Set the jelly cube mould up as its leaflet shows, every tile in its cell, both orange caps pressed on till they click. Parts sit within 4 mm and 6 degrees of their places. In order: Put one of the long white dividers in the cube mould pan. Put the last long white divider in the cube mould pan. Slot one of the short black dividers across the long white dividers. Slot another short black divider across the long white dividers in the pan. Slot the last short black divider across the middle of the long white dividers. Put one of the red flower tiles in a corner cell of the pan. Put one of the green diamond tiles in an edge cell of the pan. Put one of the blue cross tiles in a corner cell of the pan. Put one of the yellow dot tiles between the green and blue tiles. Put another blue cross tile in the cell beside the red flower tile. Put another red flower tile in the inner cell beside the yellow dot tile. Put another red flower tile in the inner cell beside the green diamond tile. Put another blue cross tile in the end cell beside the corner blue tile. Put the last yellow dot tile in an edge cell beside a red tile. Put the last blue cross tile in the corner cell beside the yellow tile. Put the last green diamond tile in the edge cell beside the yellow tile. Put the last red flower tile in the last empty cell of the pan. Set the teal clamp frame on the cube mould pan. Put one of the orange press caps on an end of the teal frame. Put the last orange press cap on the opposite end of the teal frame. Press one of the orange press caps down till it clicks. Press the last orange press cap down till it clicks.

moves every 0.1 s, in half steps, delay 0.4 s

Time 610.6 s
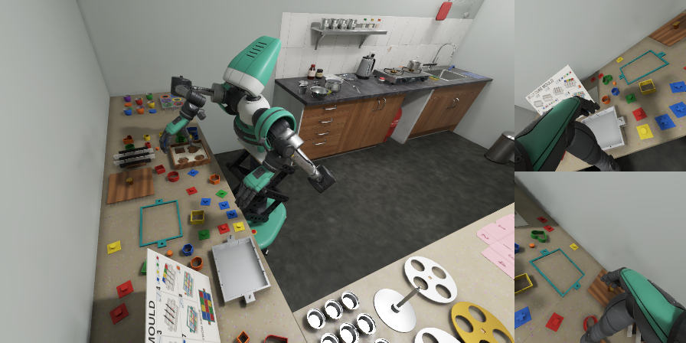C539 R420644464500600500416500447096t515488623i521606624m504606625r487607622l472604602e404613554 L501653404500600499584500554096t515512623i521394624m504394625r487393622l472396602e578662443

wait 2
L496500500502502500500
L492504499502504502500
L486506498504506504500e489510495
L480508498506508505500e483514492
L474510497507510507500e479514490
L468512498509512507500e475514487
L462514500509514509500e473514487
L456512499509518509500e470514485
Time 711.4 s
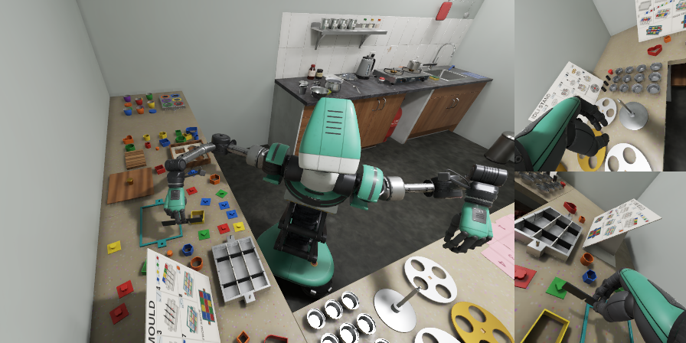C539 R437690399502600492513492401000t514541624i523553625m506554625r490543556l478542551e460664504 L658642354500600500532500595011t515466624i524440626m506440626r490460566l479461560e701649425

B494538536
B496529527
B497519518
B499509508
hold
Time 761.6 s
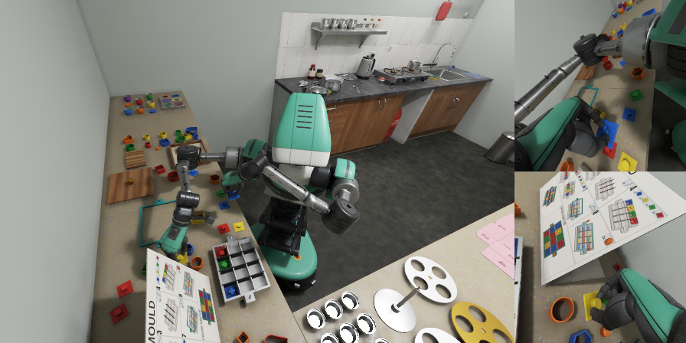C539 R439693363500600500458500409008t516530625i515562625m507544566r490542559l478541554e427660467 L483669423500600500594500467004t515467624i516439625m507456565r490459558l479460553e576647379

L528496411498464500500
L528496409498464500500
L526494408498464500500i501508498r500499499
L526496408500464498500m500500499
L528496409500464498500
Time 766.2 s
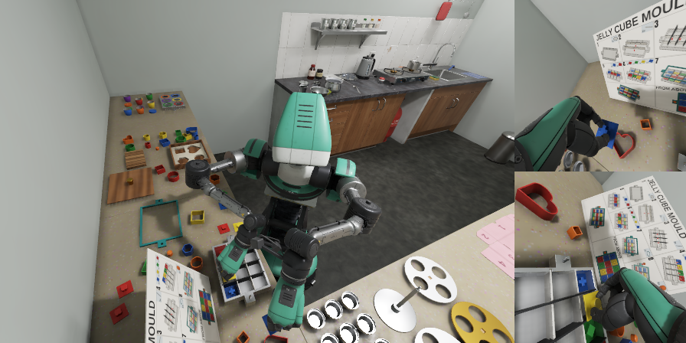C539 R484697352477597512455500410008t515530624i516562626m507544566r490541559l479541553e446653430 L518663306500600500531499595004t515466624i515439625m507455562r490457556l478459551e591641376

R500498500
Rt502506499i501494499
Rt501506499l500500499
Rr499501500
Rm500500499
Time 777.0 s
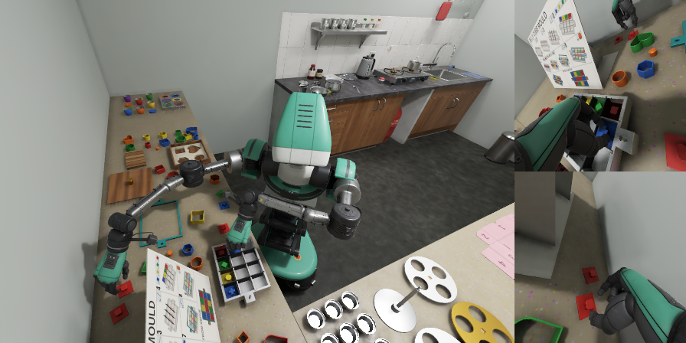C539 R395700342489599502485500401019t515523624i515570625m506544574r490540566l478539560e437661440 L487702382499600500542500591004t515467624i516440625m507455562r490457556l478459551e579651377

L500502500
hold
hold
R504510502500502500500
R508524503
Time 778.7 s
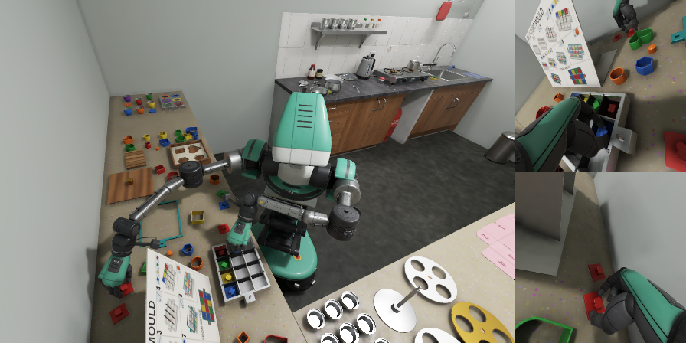C539 R396706342489599502484500401017t515525624i515569625m506544574r490540566l478539560e436664442 L487705382499600500542500591005t515467624i516440625m507455562r490457556l478459551e579652377

Rt499503500i500495500 Lt500503500m500500501
Rt500501500i500498499l501500499 Lm500500502r500500503l501502503
Rt500505499i500494498m500500498r500500498l501500498 Lm500501506r500500504
R500496502t501509498i501491497m500500497r500500497l501500497 L500498500t500504500i500498500l501501505
R502480502 L500492500t500505500i500497500m500499504r500502505l500500503
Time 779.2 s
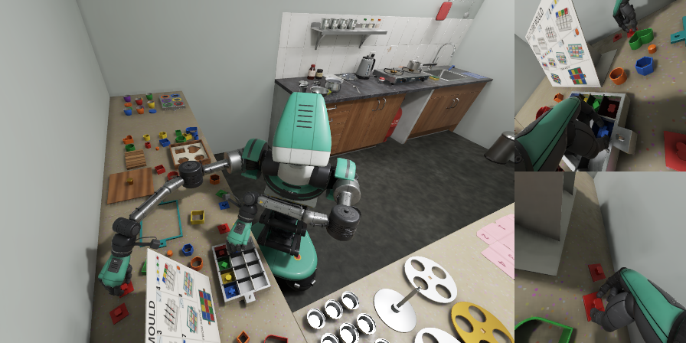C539 R396706342489599502484500401010t516528624i516564626m506544574r490540566l478539560e436664442 L487705382499600500542500591009t515470624i515436625m507455562r490457556l478459551e579652377

R504460504t501511497i501491497m500500497r500500497l501500497 L500486502t500506500m499499504l500501503
R514442520500500498500i501491497m500500497r500500497 L502474502r500501502l500501503
R526436537500500496500t501511497m500500497l500500498e478474550 L500462504t500505501i500499500r500500502
R541456563499500492500t501511497i502489497m500500497r500500497l500500498e465484581 L492458517t499503501m500500502r500500502
R555482585499500490500m500500497l500500498e462500607 L484464534500498500500t499500500m500500502l501500501
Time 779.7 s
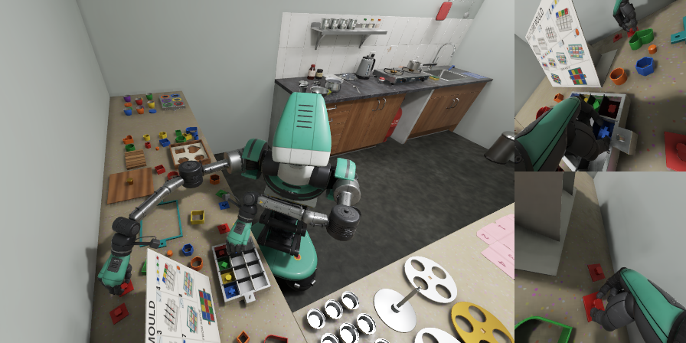C539 R396705342489599502484500401009t515529624i515561625m506544572r490540564l479539557e436663442 L487704381499600500542500591014t515473624i515432625m507456568r490457561l479460555e579652377

R560498595499500490500m500500497r500501497l500501498 L469480561500494498500t500498500l501500501e451484527
R559496589499498490500m500500497l500501498 L455492582500492498500m500500502r500501501e431484541
R545498567501498490500 L452506591498492500500e422496548
R529500543m500500497r499501498l500501498 L456516588498492500500m500501501r500501501e430488553
R516502520 L469524563500494500500e449484545
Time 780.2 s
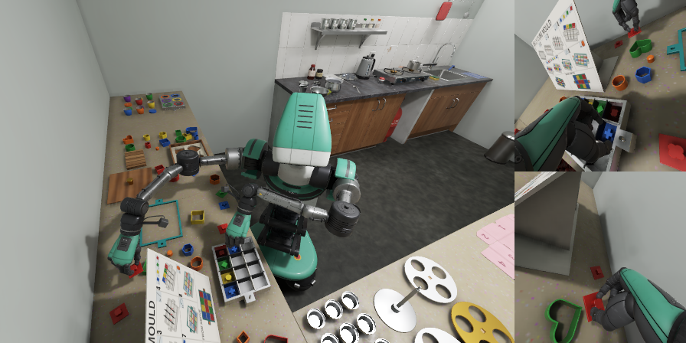C539 R405693355494600501484500401008t515530624i516562625m506544568r490540560l479540554e429660459 L485696385499600500541500591021t515479625i516430626m506456572r490459565l478461559e577649379

R506500505500500498500t501509498i501491498m500501498 L480526536e471494527
Rt500506499i500495499r500502500 L492516517e487498513
Rt501504499i500496499m500500501r500501501l500500501 Le496500504
Rm500499503r500501502l501500502
Rr500500502
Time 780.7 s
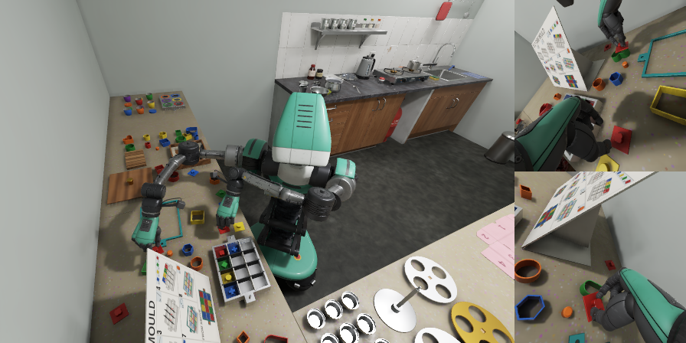C539 R415693370499600500484500401008t515530624i516562625m507544564r490541557l478541551e427661477 L474698407500600500535500594019t515477625i516430626m506456574r490460566l479461559e559645391

Rt500505499l501499502 L500502500
L502514504
L503528506
L504534504
L502530502e496524496
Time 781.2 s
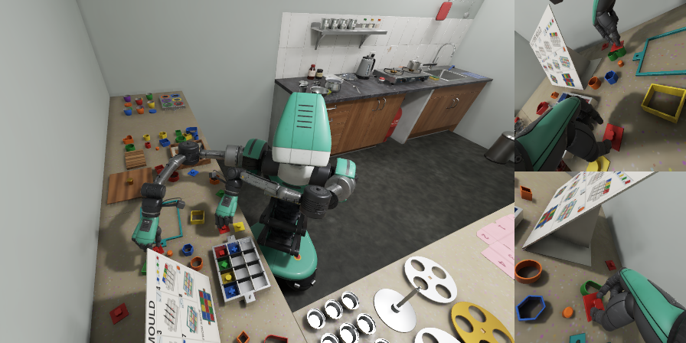C539 R416693370500600500485500401009t516529624i515562626m507544565r490542558l479541553e427661477 L473700409500600500535500594019t515477625i516430626m506457574r490460566l479461559e557645392

L500518502
hold
hold
Lt500496500i499503500
Lt500494500i499505500
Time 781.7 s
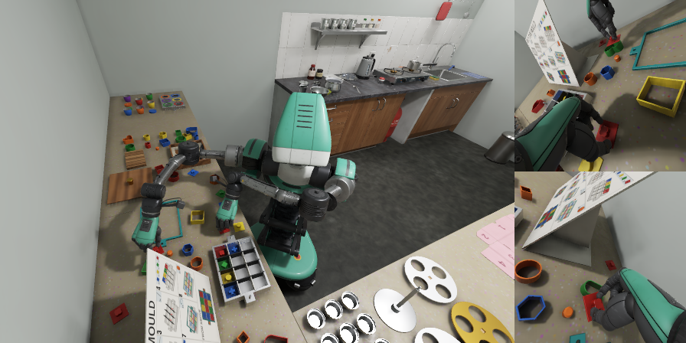C539 R416693370500600500485500401009t515530624i515562626m507544566r490542559l479540554e427661477 L473706410500600500535500594018t515477625i516430626m506457574r490460566l479461559e556649392

Lt500494500i500505500
Lt500494500i500506500
Lt500495500i501506500
Lt500495500i500504500
Lt500496499i500505499
Lt501492497i501509497m500500498r500499498l500499499
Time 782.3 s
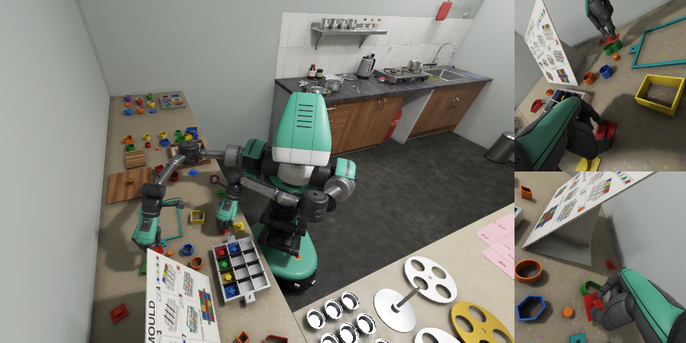C539 R416693370500600500485500401009t515530624i515562626m507544566r490542559l479540554e427661477 L473707410500600500535500594012t515472625i515433626m506457574r490460566l479461559e556649392

Lt501488496i502513496m500500497r500500497l501500497
Lm500500497
L502496500t501487496i502512496m500500497r500500497l501500497
L502482500m500500497r500500497l500500497
L500464496m500500497
L506442483500502500500m500500497r500500497l500500498
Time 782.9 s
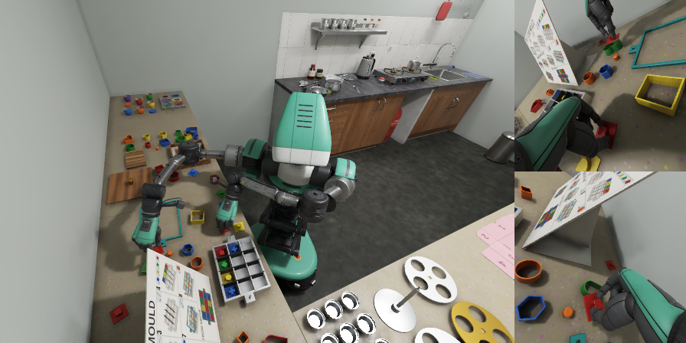C539 R416693370500600500485500401009t515530624i515562626m507544566r490542559l479540554e427661477 L473707410500600500535500594008t515469625i515437626m506457572r490459564l479461558e556649392

L516432464
L529450437502504500500m500500497r500499497l500499498
L538474414502506502500e567490455
L543492402500506502500t501488497m500500497e575498454
L545498400500506500500m500499498r499499499l500499499e577504458
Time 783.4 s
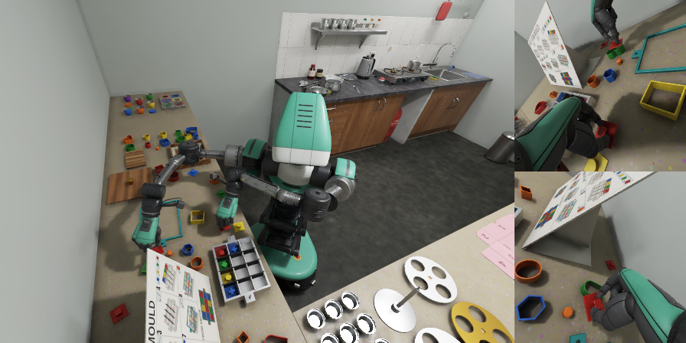C539 R415693370500600500485500401009t515530624i515562626m507544566r490542559l479540554e427661477 L474700408500600500535500593007t515469624i515437625m506456568r490460560l479461554e558647391

L543506404500506500500
L540514412500506500500
L530518433m500499499r500499499l500499499
L519520458500502502500
R500498502 L508512481
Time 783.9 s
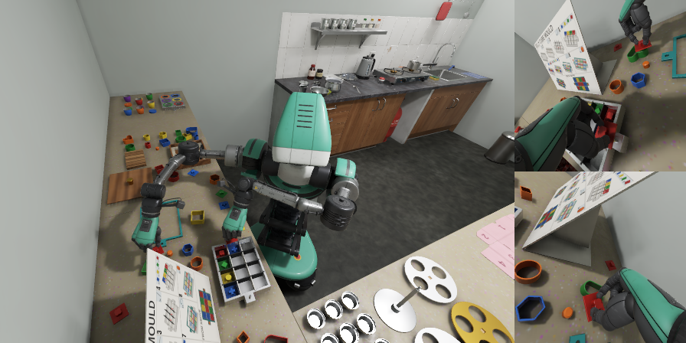C539 R416693370500600500485500401009t515530624i515562626m507544566r490542559l479540554e427661477 L484693385499600500540500592007t515469624i515437625m506456564r490459557l479460552e575645380

hold
hold
hold
L500502502
L502506502498504500500
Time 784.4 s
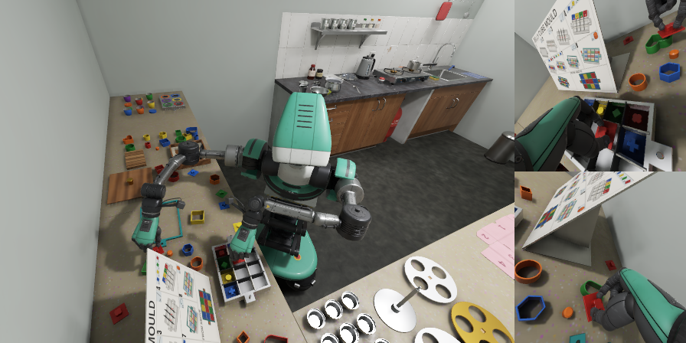C539 R416693370500600500485500401009t515530624i515562626m507544566r490542559l479540554e427661477 L491697370498600501543500590008t515469624i515437625m506455563r490458556l478459551e587649375

L502508502
L502508500
L500508500
L500510500
L500510500
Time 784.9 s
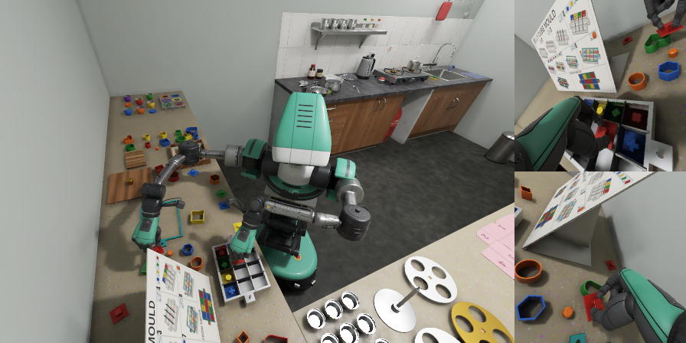C539 R415693370500600500485500401009t515530624i515562626m507544566r490542559l479540554e427661477 L491698370499600500544501590008t515469624i515437625m506455562r490458556l478459551e587649375

L500510500
L500510500
L500510502
L502510502
L502508500
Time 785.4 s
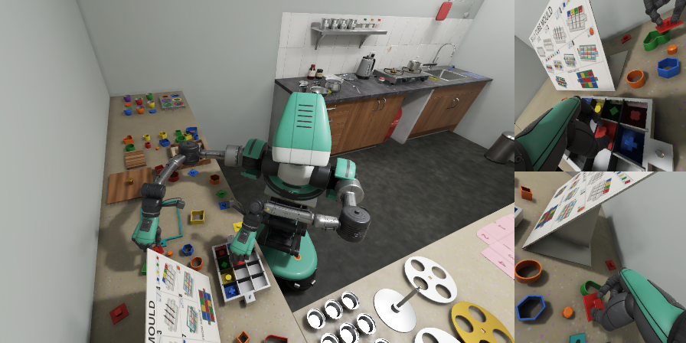C539 R415693370500600500485500401009t515530624i515562626m507544566r490542559l479540554e427661477 L491701370499600500545501590008t515469624i515437625m506455562r490458556l478459551e587651375

hold
L500500500
Le502494500
hold
hold
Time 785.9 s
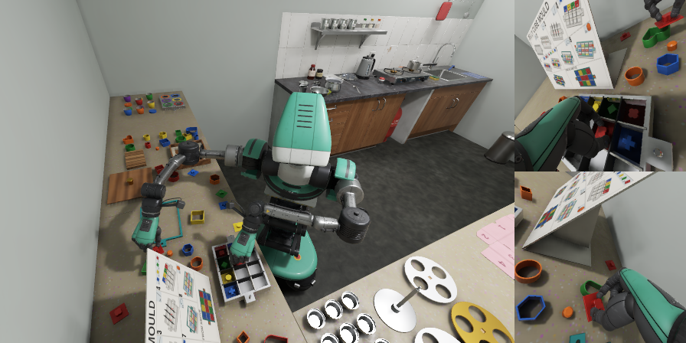C539 R416693370500600500485500401009t515530624i515562626m507544566r490542559l479540554e427661477 L491704370498600500544501590008t515469624i515437625m506455562r490458556l478459551e587652374

hold
Lt501494499i501506499
Lt500501500i500501500
Li500499500
Lt500502500i500499500
Lt500501500i500498500
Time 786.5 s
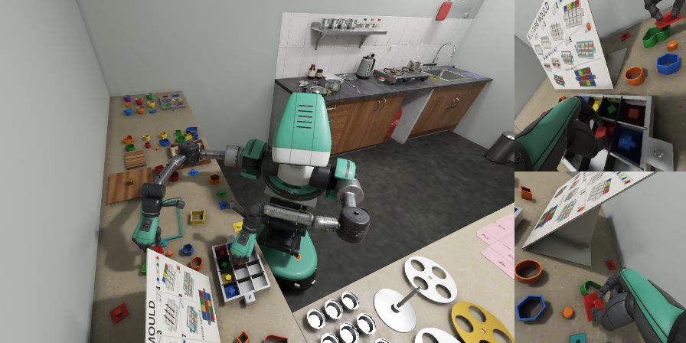C539 R416693370500600500485500401009t515530624i515562626m507544566r490542559l479540554e426661477 L491704370498600500545501590008t515469624i515437625m506455562r490458556l478459551e587651374

Lt500502500i500497500
Lt500503500i500496500
Lt500503500i500498500m500501505r500502503l500501501
Lm500501506r500503503l501503503
Lt500502500
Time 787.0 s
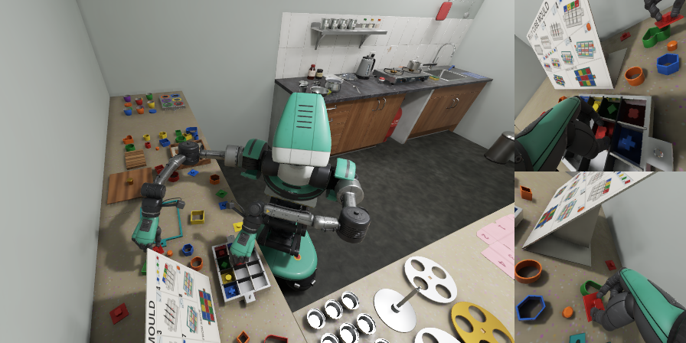C539 R415693370500600500485500401009t515530624i515562626m507544566r490542559l479540554e426661477 L491704370498600500545501590012t515471625i515435626m506455562r490458556l478459551e587651374

Lt500502500i499498500r500500502l501501502
Lm500500501l500500501
R506500499 L500496500t500506500i499495500m500500502r500500502l500500502
R515500496 L500492500t501506500i500495500m500500502r500500502l500499504
R531498491 L500482502t501506500i500495500m500500502r500500502
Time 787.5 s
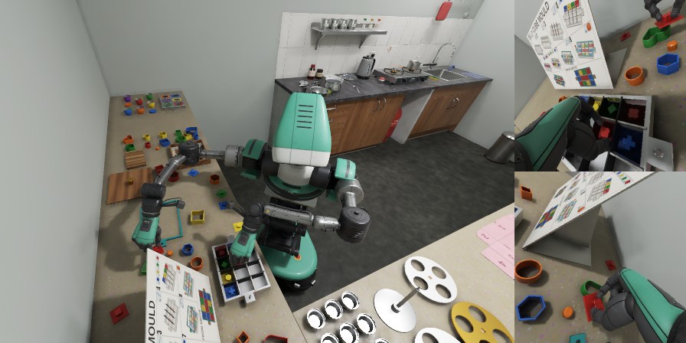C539 R416693370500600500485500401009t515530624i515562626m507544566r490542559l479540554e427661477 L491704370498600500545501590014t515474625i515433626m506456568r490461559l479461553e587651374

R548498485 L500472502t500506500i500495500m500500502r500500502
R550498485 L497464508i500497500m500500502r500500502l500500502
R537500490 L494462517500496500500t500501500i500501500m500500502r500500502
R521500494 L488472537500488500500t500494500i500505500m500500503r500500503l501501502
R508500499 L479486562500482498500t500494500i500505500e453480521
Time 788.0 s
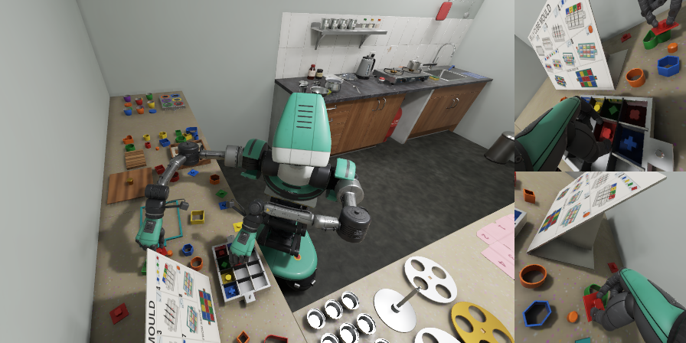C539 R420693369500600500485500401009t515530624i515562626m507544566r490542559l479540554e427661476 L491701370498600500545501590021t515478624i515428625m506456570r490460562l478460557e587651375

L473496580500478498500t500495500i500505500e436482529
L473498586500476498500e428486536
L478500574500478498500t501494499i501508499m500500498r500499498l500499498
L484500551500486498500t500499500i500502500m499500500r500499500l500500499
R500498500 L491500527500492500500i500499500
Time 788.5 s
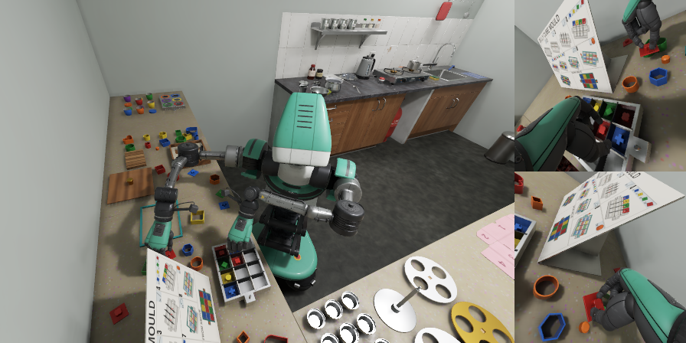C539 R428693367500600500485500401009t515530624i515562626m507544566r490542559l479540554e427661474 L487694380499600500536500593018t515476624i515430625m507456574r490460566l479461560e581647378

Lm500500501l500500501
Lr500500501
hold
hold
B496499496
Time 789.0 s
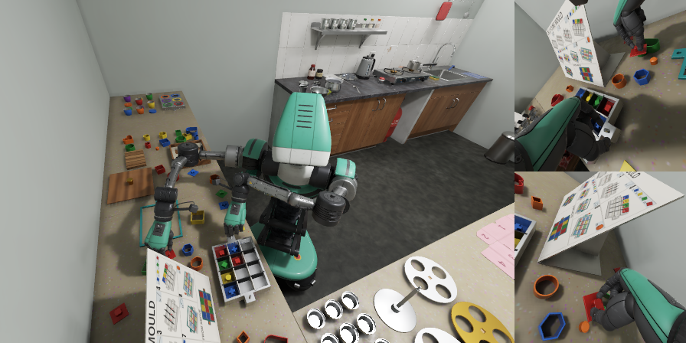C539 R427693367500600500485500401009t515530624i515562626m507544566r490542559l479540554e427661474 L482695394500600500521500598014t515473624i515434625m506456574r490459566l479461559e567645385

B484496484
B469492468
B457489456
B451488450
B452488451
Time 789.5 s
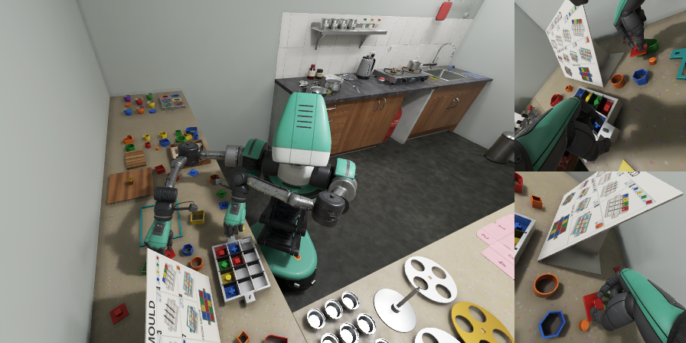C539 R426693368500600501484501401009t515530624i515563626m507544566r490542559l479540554e427661475 L482695396500600501523499597015t515474624i515433625m506456574r490460566l479461560e566645386

B460491459
B474494473
hold
hold
hold
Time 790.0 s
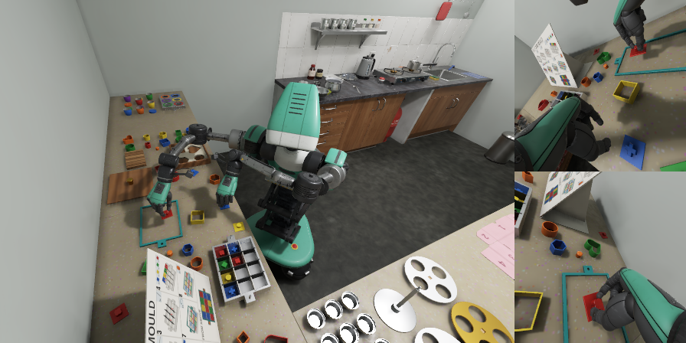C539 R411693419500600500467500406009t515530624i515563626m507544566r490542559l479540554e429661519 L470694436500600500539500592015t515474624i515433625m506456574r490460566l479461560e553645409

hold
hold
hold
hold
hold
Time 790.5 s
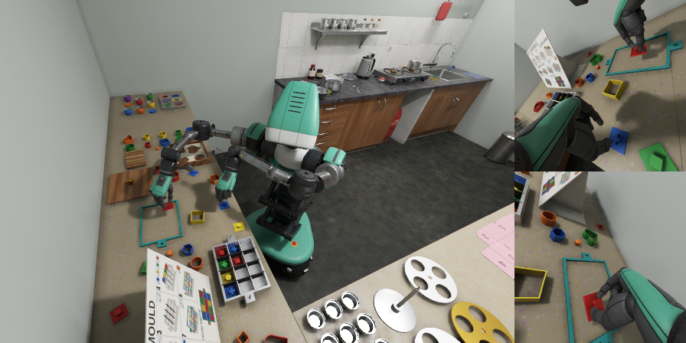C539 R409694426500600501464501407009t515530624i515563626m507544566r490542559l479540554e431661531 L469695441500600501541499591015t515474624i515433625m506456574r490460566l479461560e550645415

hold
L502498502
L502502502
L502512504
L504526504500502500500
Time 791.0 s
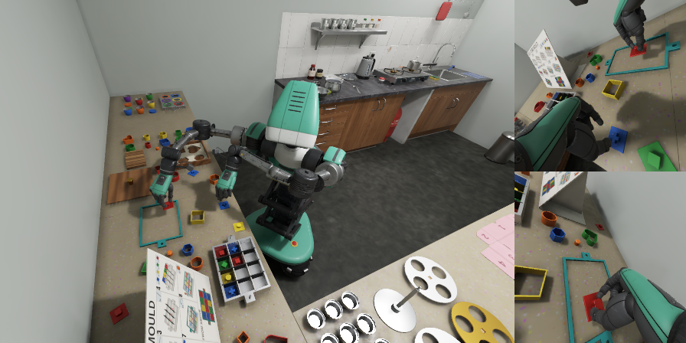C539 R409693427500600500464500407009t515530624i515563626m507544566r490542559l479540554e431661532 L469695442500600500542500591015t515474624i515433625m506456574r490460566l479461560e550645416

L502542504
L502552502
L502544502
L500528500
L500514500
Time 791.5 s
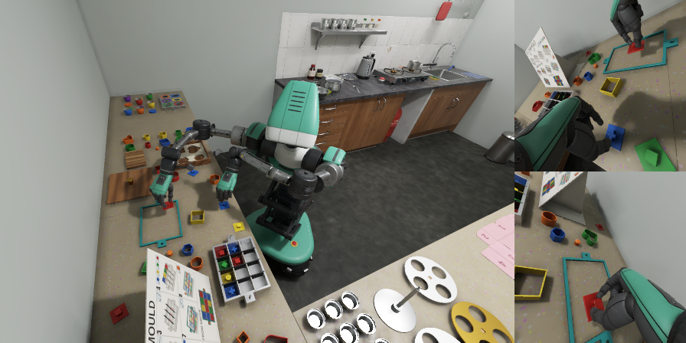C539 R409693427500600500464500407009t515530624i515563626m507544566r490542559l479540554e431661532 L470699443500600500542500591015t515474624i515433625m506456574r490460566l479461560e549646415

hold
hold
Lt500497500i500503500
Lt500495500i500505500
hold
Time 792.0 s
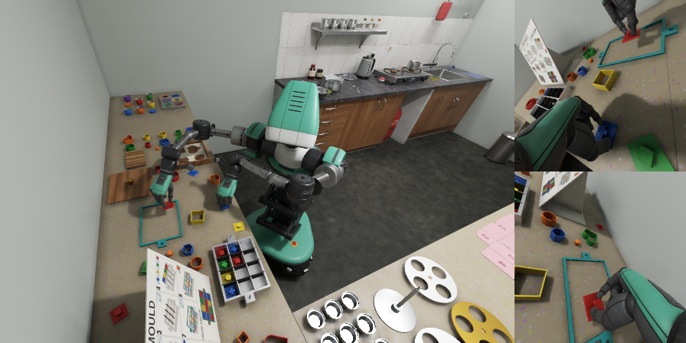C539 R409693427500600500464500407009t515530624i515563626m507544566r490542559l479540554e431661532 L470707443500600500542500591015t515474624i515433625m506456574r490460566l479461560e549651415

Rt499505499m500500501r500499501 Lt500496500i500505500
Lt499496500i500505500
Lt499500500i500501500
Lt501496498i501505498m500500499r500500499l500500499
Lt501496498m500500497r500500497l500500497
R502500498 L500496500t501494499i501505499
R513500489i501494498r500500499 L500480500m500500497r500500497
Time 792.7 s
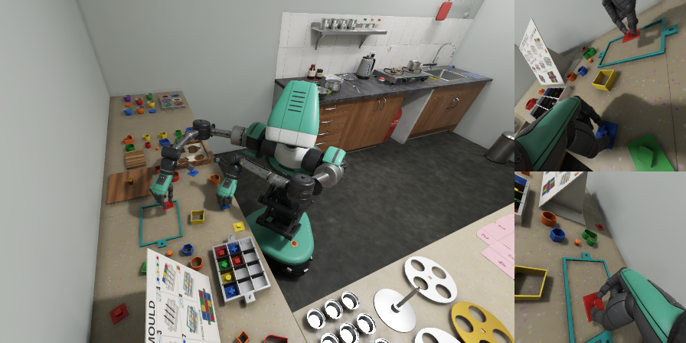C539 R409693427500600500464500407009t514530624i515563626m507544566r490541560l479540554e431661532 L470707443500600500542500591008t515469625i515438626m506456574r490460566l479461560e549651415

R528498479t501506498 L504462498m500500497r500500497l501499498e506478501
R551498461500502502500t501507498i501493498r500501499l500501499 L517442488m500500497l501499498e519468492
R571498443m500500499 L533434475m500500497r500499498e534468480
R582498435502502502500r500501499 L555452460
R584500433502502504500i501492498 L572476446
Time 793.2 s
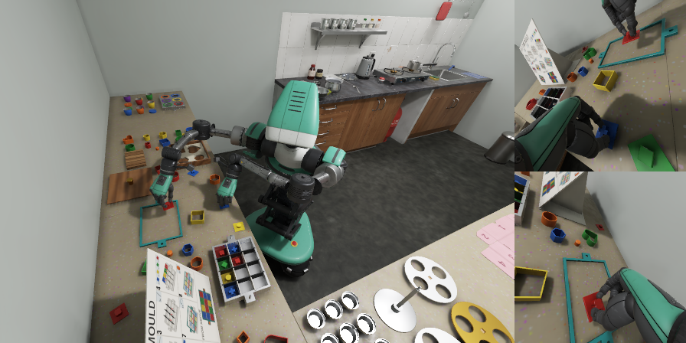C539 R411693426500600500464500407009t514530624i515562626m507544566r490541560l479540554e431661531 L470706443500600500542500591006t515468624i516439626m506456571r490460563l478461557e549650415

R584500433t502507498l500500499 L581492438i500506498r499499499l500500499
R584498433500502502500t502508498m500501499r500500499 L586498435t501494498i501507498m500500499r499499498l500500498e592500452
R584498433500502502500e517484419 L586498435t501492498i501508498m500500498e599500457
R584498433500502502500e523482418 L585498437t501491497i501508497m500500497r500499497l500499498e603506463
R584496433500502504500i501492498m500500499r499500499e529486417 L585500437t501490497i501510497m500500497l500499498e606510471
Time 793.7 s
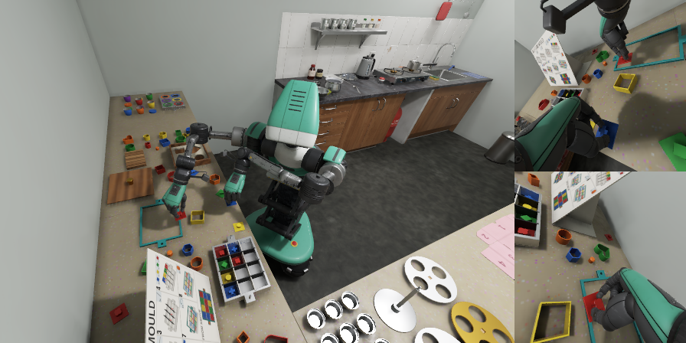C539 R429693411498600501463500407008t514530624i515562625m507544565r490542558l478541553e431659517 L481693435499600500542500591006t515468624i516439626m507456567r490459561l479460555e561644407

R584500435e535490415 L585502437t501489497r500499498e611514480
R584500433500502502500e543490416 L585500437i502510497m500499498e612516488
R584500433500504502500e550490415 L585498437r500500499e615518501
R584500435500502504500e557492418 L583500437502500498500i502511496e612520508
R584498435500502504500e565492423 L584498435t501492498i501509497e611522518
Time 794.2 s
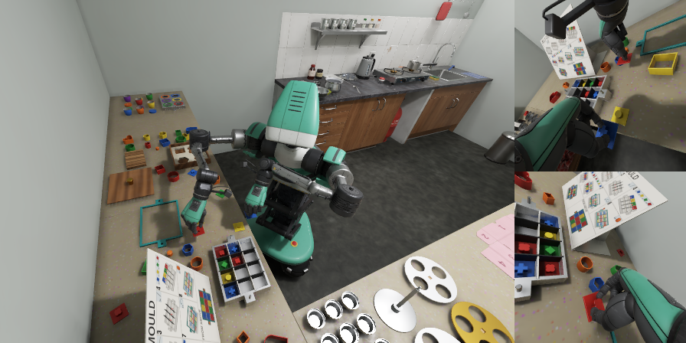C539 R452693393496600502461500408009t515530624i515562625m507545564r490542557l478541552e436656495 L504693417499600500542501591005t516467624i516440625m507456565r490457558l478459552e589646396

R584498435500502502500e573492423 L585498437t501490497i501510497e611522530
R584500435500502502500t501510498i502490497m500500499r500501499l500501499e581498426 L585500437
R580506434500502502500t501511498i502489497e586502435 L583498437
R571512441500502502500t501512497i502488496e585504445 L581498437
R553516460 L581500438
